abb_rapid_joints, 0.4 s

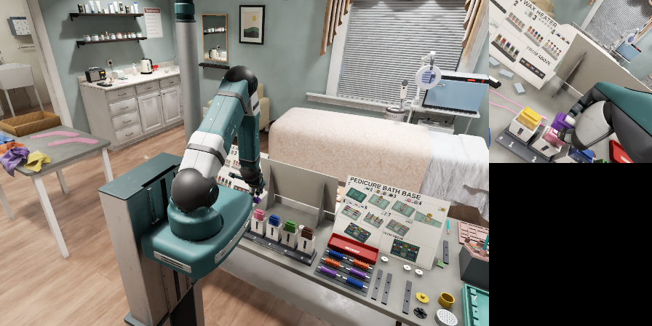R joints -93 46 124 -27 12, 12 486 228, -13 1 -99, 11 99 0, 8, tips 15 31 124, 15 64 125, 7 45 63. Torso joints 904. Base. Camera 435 -485 958, -39 79 -46, 89 45 1
MoveAbsJ [-93.2,46.1,123.9,-27.4,12.2], vmax, fine, tool0;
g_MoveTo 8.0;
Set_thumb [14.5,31.2,123.6];
Set_index [15.1,63.9,124.9];
Set_middle [6.7,44.7,62.7];
Set_torso [904.0];
Set_base [0.0,0.0,0.0];

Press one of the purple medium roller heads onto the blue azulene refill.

MoveAbsJ [-93.2,46.1,123.8,-27.3,12.3], vmax, fine, tool0;
g_MoveTo 0.0;
Set_thumb [16.5,53.2,115.6];
Set_index [19.0,41.1,116.4];
Set_middle [6.6,44.8,62.7];
Set_base [75.6,0.8,1.3];
